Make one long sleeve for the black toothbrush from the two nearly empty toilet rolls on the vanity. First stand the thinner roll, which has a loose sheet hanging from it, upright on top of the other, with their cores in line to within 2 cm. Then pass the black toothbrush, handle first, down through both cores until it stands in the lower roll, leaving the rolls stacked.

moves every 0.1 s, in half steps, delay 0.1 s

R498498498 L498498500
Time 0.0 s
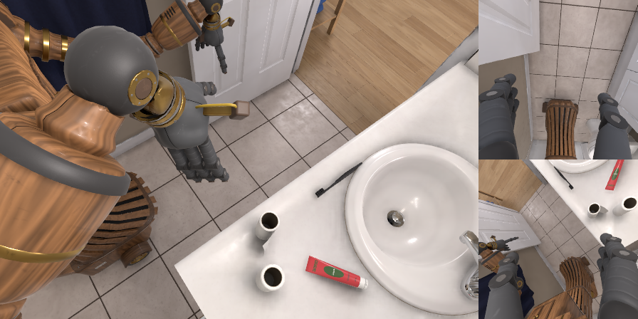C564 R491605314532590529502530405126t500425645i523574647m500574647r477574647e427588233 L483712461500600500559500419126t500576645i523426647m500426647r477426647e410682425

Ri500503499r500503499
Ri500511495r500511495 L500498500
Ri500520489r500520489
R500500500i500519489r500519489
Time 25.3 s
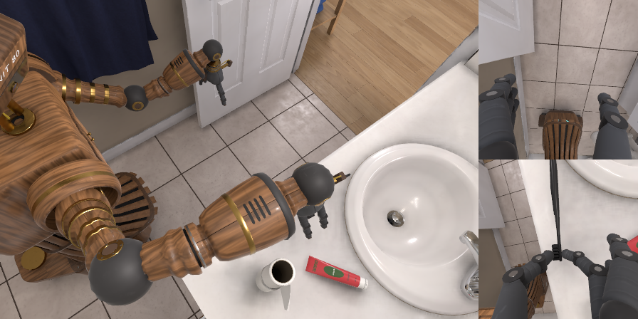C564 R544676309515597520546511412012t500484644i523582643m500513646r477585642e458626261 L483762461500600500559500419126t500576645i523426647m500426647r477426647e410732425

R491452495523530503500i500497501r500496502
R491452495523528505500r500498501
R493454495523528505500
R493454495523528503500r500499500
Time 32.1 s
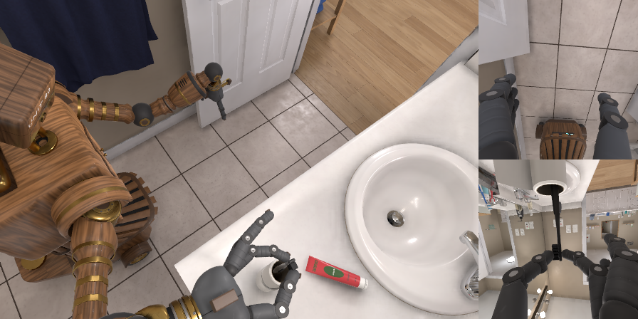C564 R521620263588520544455500590012t500484644i523578645m500513646r477578645e429682225 L483792461500600500559500419126t500576645i523426647m500426647r477426647e410759424

R498540498e498540500 L500540498e500542500
R498540500e500542500 L500542500e500542500
R501540504e500540500 L498542502e498542500
R502540502e500538500 L498538502e500540502
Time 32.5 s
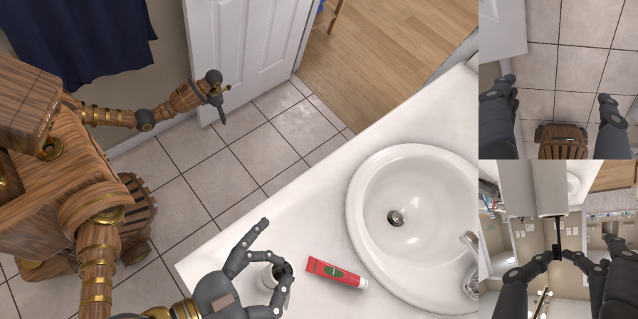C564 R521630262588520544455500590012t500484644i523578645m500513646r477578645e429692225 L483802461500600500559500419126t500576645i523426647m500426647r477426647e410769424

R500538500e498538500 L500536500e500540500
R500536500e494534501 L500536500e500540500
R498528500e486522504 L500530500e502538500
R498518498e490514503 L500518500e502526500
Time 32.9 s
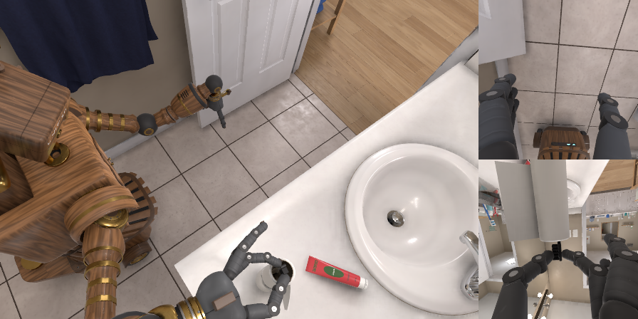C564 R521638263588520544455500589012t500484644i523578645m500513646r477578645e428700225 L483810461500600500559500419126t500576645i523426647m500426647r477426647e410778424

L502506498
hold
hold
L498502500
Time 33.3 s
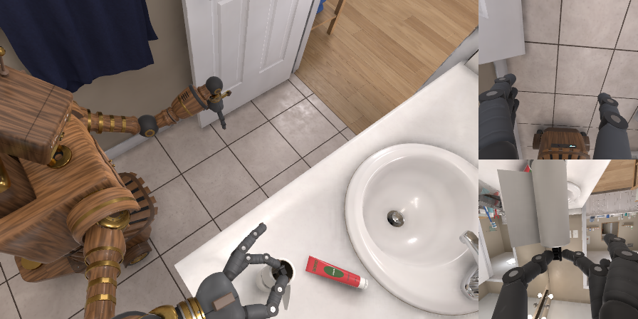C564 R521640262588520544455500589012t500484644i523578645m500513646r477578645e427701225 L483811461500600500559500419126t500576645i523426647m500426647r477426647e410781425

hold
Rt500511496m500481492
Rt500504499m500493498
Rt500499500m500501500
Rt500498500m500502500
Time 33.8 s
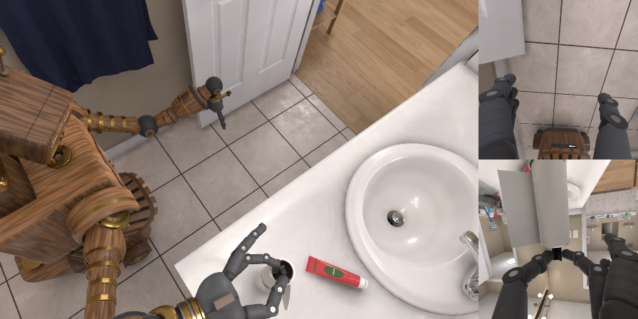C564 R521640262588520544455500590013t500483644i523578645m500513646r477578645e427702225 L483811461500600500559500419126t500576645i523426647m500426647r477426647e410781424

Rt500497500m500503500
Rt500496500m500503500
L500498500
Rt500498500i500512494m500504500r500512493
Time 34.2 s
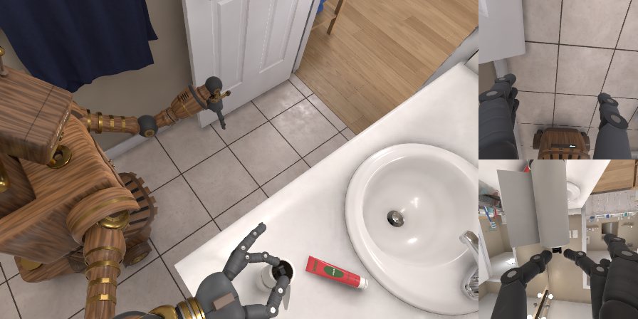C564 R521640262588520544455500589019t500480644i523578645m500517647r477578645e427702225 L482811461500600500559500420126t500576645i523426647m500426647r477426647e410781424

Ri500517491r500517490
Rt500499500i500516490r500517490 L502500500
R500498500i500510492r500512491
R495480497i500504497r500508493
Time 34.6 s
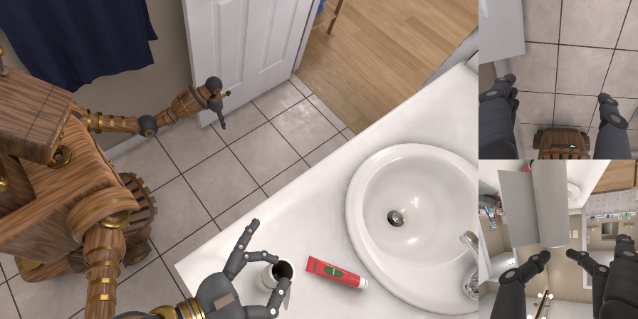C564 R521640262588520544455500590024t500478645i523594636m500520647r477593637e427702225 L483811461500600500559500419126t500576645i523426647m500426647r477426647e410781425

R487456494i500505496r500506495
R463438485i500505496
R446432474i500504497
R434440467i500504496
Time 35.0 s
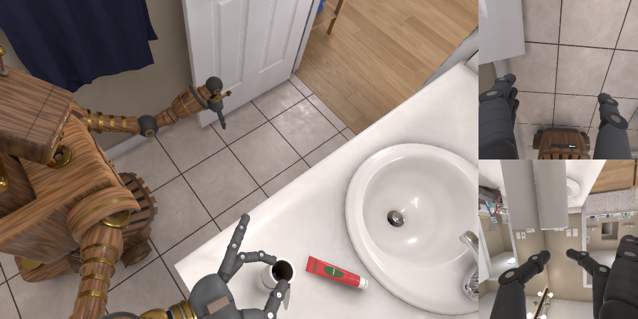C564 R517631261588520544455500590025t500478645i523598634m500521647r477602629e420692229 L483811461500600500559500419126t500576645i523426647m500426647r477426647e410781425

R430454468i500504496
R443470472
R461482480i500502498
R480492489
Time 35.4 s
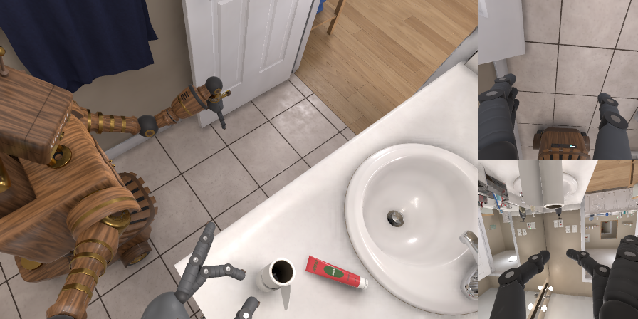C564 R503621254588520544455500589025t500478645i523598633m500521647r477602629e411684232 L483811461500600500559500419126t500576645i523426647m500426647r477426647e410781425

hold
Ri500505495
hold
hold
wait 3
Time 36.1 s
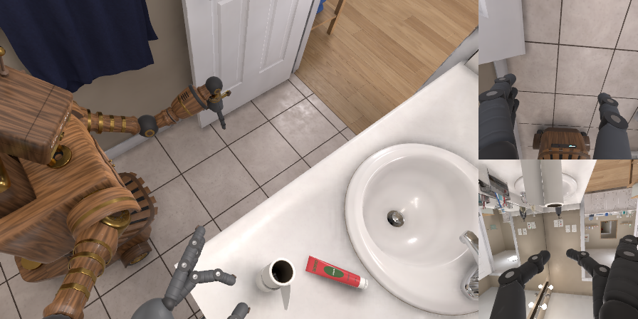C564 R501620252588520544455500590025t500478645i523598633m500521647r477602629e409684232 L483811461500600500559500419126t500576645i523426647m500426647r477426647e410781425

hold
hold
hold
hold
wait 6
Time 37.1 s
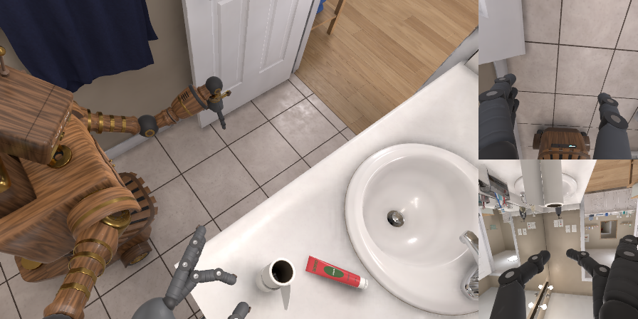C564 R501620253588520544455500590025t500478645i523598633m500521647r477602629e409684232 L483812461500600500559500419126t500576645i523426647m500426647r477426647e410781425

R498498498
L500500500
L500500500
hold
hold
hold
L500500500
done
